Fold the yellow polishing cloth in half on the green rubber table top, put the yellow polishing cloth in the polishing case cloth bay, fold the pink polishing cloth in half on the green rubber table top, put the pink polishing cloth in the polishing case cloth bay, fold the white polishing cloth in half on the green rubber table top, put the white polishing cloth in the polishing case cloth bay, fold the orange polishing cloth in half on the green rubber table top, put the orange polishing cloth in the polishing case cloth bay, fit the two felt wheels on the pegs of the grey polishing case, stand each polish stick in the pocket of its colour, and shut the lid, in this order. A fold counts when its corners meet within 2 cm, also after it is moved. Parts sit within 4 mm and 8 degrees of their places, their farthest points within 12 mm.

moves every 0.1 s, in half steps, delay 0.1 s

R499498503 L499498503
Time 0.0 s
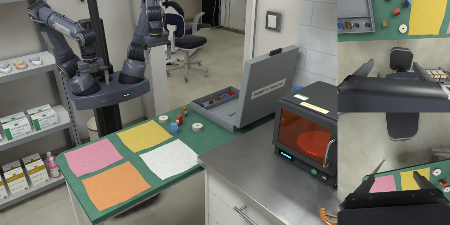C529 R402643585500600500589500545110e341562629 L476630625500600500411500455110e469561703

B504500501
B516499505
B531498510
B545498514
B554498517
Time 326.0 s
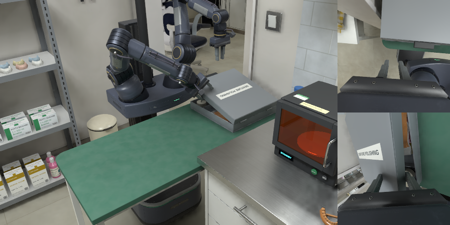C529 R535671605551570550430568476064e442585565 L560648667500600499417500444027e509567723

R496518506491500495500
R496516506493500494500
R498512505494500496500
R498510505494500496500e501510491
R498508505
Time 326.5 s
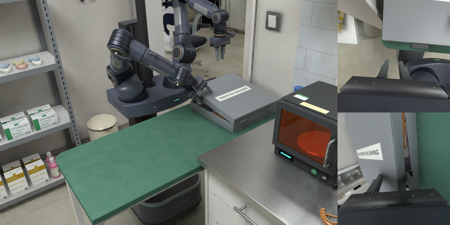C529 R535675606554571545434569471064e442587564 L560648667500600499417500444027e509567723

R499504503499500498500
R499500503
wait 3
R499500503
R499500503499500498500
R499502503497500497500
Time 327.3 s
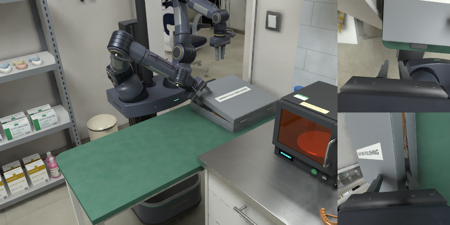C529 R535677607555571544434569470064e442588563 L560648667500600499417500444027e509567723

R497502503497500497500
R497504503494500496500
R497506503494500496500
R497504503494498496500
R497504503494498496500e495508493
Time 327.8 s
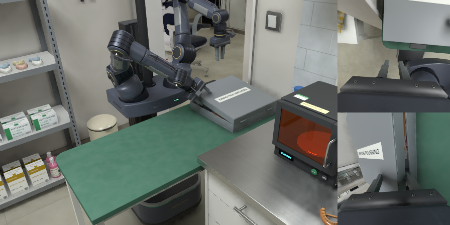C529 R534678607557571541437570467064e443587564 L560648667500600499417500444027e509567723

R496506501493500494500
R494506502496500495500
R494504502496500495500
R496504501
R494504500
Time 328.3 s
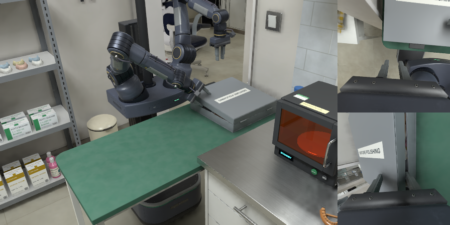C529 R534680607560571538440571463064e442589563 L560648667500600499417500444027e509567723

R493504499
R492506497
R494504496
R492504497
R493502499
